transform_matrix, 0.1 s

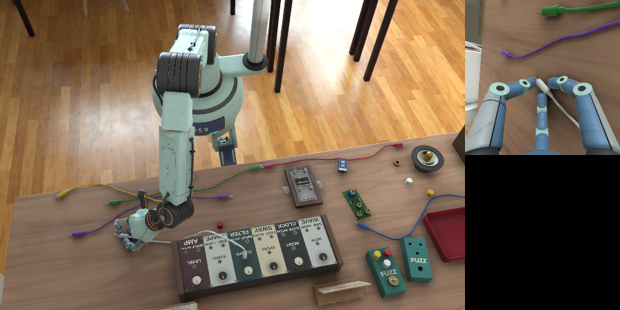R 431 -290 18, -22 -63 -74, 24 71 -67, 23, tips 0 -21 146, 17 9 146, -17 8 146. Base. Camera 1058 -99 1199, -58 12 -80, 18 98 1
matrix: -0.946 0.239 -0.219 0.431 0.324 0.705 -0.630 -0.290 0.004 -0.667 -0.745 0.018; gripper: 0.023; thumb: 0.000 -0.021 0.146; index: 0.017 0.009 0.146; middle: -0.017 0.008 0.146
base: 0.000 0.000 0.000

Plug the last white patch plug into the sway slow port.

matrix: -0.946 0.239 -0.220 0.429 0.325 0.706 -0.630 -0.293 0.005 -0.667 -0.745 0.013; gripper: 0.025; index: 0.017 0.010 0.146; middle: -0.019 0.010 0.147
